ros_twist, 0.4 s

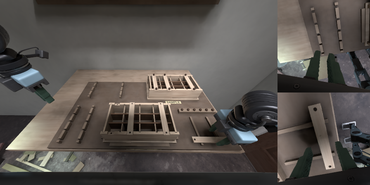R 317 -332 956, 0 0 -100, -100 1 0, 48. L 399 344 1107, 0 0 -100, -42 -91 0, 16. Base. Head 0 45. Camera 169 0 1368, 71 0 -71, 0 -100 0

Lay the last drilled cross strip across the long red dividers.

right_twist: {linear: {x: 0.000, y: -0.002, z: -0.011}, angular: {x: 0.00, y: 0.00, z: 0.00}}
right_gripper: {position: 0.048}
left_twist: {linear: {x: 0.000, y: 0.000, z: 0.000}, angular: {x: 0.00, y: 0.00, z: 0.00}}
left_gripper: {position: 0.016}
cmd_vel: {linear: {x: 0.000, y: 0.000}, angular: {z: 0.000}}
head: {pan: 0.00, tilt: 0.00}
